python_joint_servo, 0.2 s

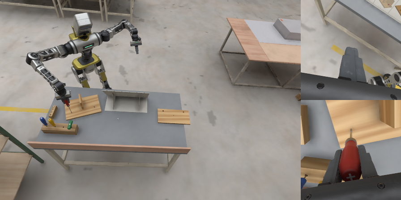R joints -42 120 23 92 113 -69 35, 431 -428 191, -1 -1 -100, 35 94 -1, 27. L joints 85 106 -67 124 -78 69 0, 366 398 310, 54 -20 -82, -34 -94 0, 0. Torso joints 422. Base. Camera 1486 -544 1437, -40 45 -79, 65 75 10
right.servo_j([-0.735, 2.099, 0.406, 1.602, 1.969, -1.202, 0.604])
right.gripper.move(0.027)
left.servo_j([1.480, 1.853, -1.174, 2.168, -1.368, 1.202, -0.009])
left.gripper.move(0.000)
torso.move(0.422)
base.move(0.000, 0.000, 0.000)

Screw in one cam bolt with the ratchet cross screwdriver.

right.servo_j([-0.722, 2.119, 0.347, 1.598, 2.015, -1.150, 1.104])
right.gripper.move(0.000)
left.servo_j([1.479, 1.848, -1.171, 2.167, -1.371, 1.206, -0.004])
